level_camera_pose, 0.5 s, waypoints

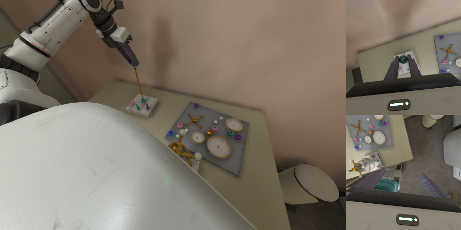R 308 92 -24, 0 100 0, 71 0 -70, 128. L -199 259 584, 21 90 39, 87 1 -48, 30. Base. Head 45 49. Camera 566, 0 75 66, 100 0 0
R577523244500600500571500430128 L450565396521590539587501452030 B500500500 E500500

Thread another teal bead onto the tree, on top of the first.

L450589396521590539587501451023
